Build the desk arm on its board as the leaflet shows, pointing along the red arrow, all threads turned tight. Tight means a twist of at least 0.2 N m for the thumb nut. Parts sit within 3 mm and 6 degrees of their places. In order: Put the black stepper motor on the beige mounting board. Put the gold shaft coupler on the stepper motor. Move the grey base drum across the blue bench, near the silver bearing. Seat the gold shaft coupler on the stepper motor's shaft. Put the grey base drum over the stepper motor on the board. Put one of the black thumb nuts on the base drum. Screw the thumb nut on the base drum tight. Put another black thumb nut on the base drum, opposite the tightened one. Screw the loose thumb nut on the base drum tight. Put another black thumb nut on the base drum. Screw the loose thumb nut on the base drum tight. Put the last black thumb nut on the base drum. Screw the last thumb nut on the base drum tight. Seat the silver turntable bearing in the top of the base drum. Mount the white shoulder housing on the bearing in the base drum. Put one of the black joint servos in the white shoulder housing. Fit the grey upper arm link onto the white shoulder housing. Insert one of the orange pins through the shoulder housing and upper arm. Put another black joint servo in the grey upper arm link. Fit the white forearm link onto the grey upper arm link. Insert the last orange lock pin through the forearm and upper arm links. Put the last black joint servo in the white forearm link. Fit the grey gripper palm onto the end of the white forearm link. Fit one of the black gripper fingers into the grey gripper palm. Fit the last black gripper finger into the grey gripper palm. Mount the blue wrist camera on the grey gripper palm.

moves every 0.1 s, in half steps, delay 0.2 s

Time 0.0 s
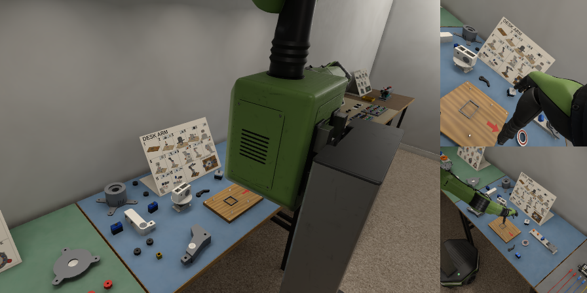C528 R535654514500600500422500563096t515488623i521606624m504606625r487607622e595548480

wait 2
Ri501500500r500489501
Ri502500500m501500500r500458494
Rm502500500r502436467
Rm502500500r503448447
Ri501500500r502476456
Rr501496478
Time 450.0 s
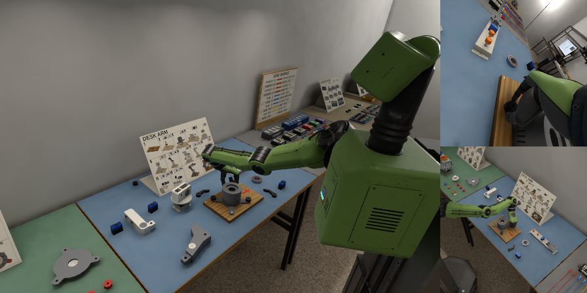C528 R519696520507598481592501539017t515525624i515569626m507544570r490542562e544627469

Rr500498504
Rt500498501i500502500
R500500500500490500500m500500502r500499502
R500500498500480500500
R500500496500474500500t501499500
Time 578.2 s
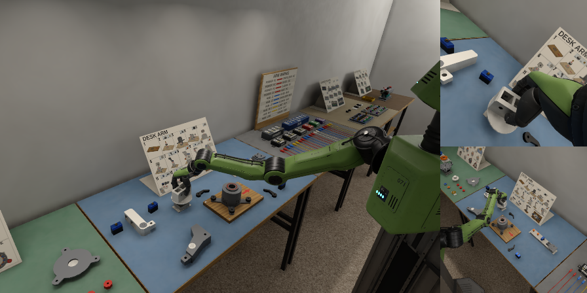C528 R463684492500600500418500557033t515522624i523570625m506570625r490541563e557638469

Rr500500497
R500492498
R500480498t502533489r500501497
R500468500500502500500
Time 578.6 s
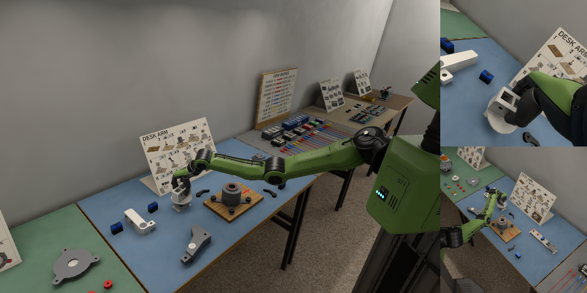C528 R463684492500600500418500557033t516522624i523570625m506570625r490541560e557638469

R502464500
R504458498500502500500i498483495m499483494r499501499
R510454497500504500500
R518442495500506500500
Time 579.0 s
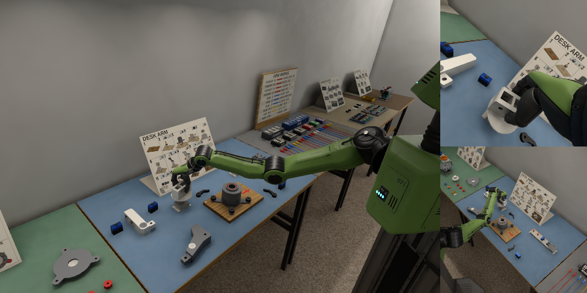C528 R463679492500600500418500558033t515522624i523570625m506570625r490542556e557637469

R533432490500508500500
R545422485500510500500
R553424482500512500500
R553434482500510500500
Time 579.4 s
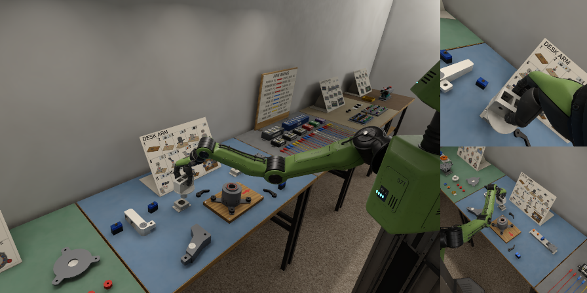C528 R467668490500600500421500561033t515522624i523570625m505570625r489542556e558638471

R549448483500508498500
R537464488500506498500
R519482493
hold
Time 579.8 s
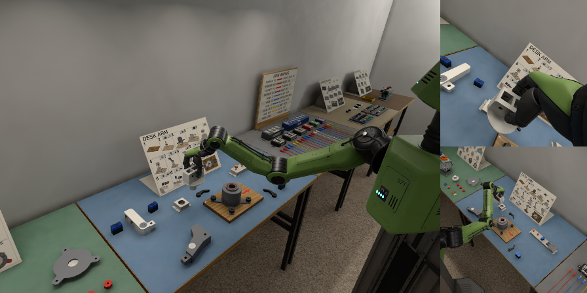C528 R477654487499600500425499566033t515522624i523570625m505570625r489542556e562641474

hold
hold
hold
B499500500
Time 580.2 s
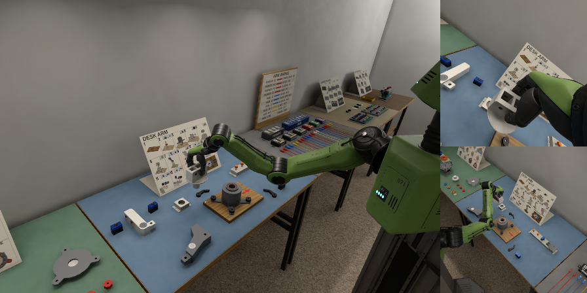C528 R480652486500600500426500567033t515522624i523570625m505570625r489542556e562641474

B491500499
B477500496
B461500494
Rt501533489r500501500 B449500493
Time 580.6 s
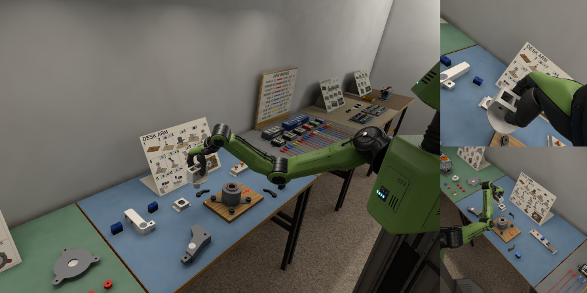C528 R481653487501600500426500567033t515522624i523570625m505570625r489542556e563641475

B442500492
B442500491
B448500491
B459500493
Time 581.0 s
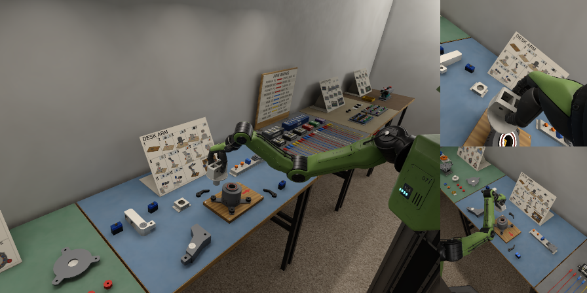C528 R505652494500600500428500569033t514522624i523570625m505570625r489543556e583641479

B475500495
hold
hold
hold
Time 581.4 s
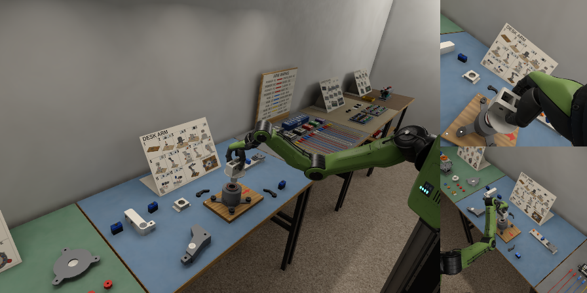C528 R521651499500600500429500570033t514522624i523570625m505570625r489543556e602641484

hold
hold
hold
hold
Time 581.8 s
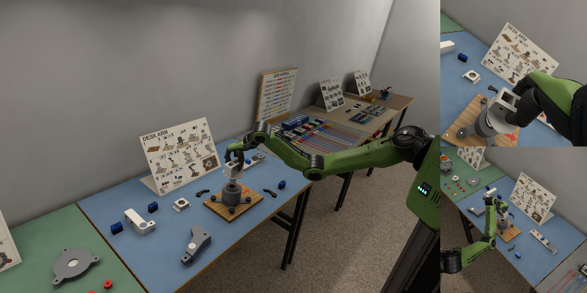C528 R520652499500600500429500570033t514522624i523570625m505570625r489543556e602641484

hold
hold
hold
R498510500498502500500
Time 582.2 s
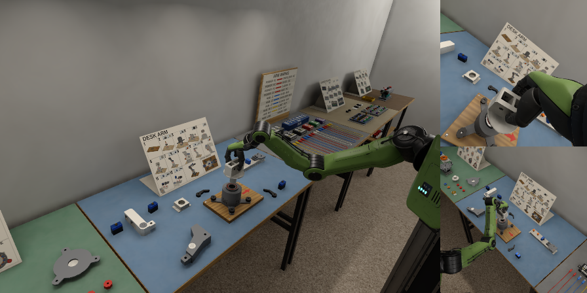C528 R520652499500600500429500570033t514522624i523570625m505570625r489543556e602641484

R494524500498504500500
R496530500
R500524500
R502512500500500500500
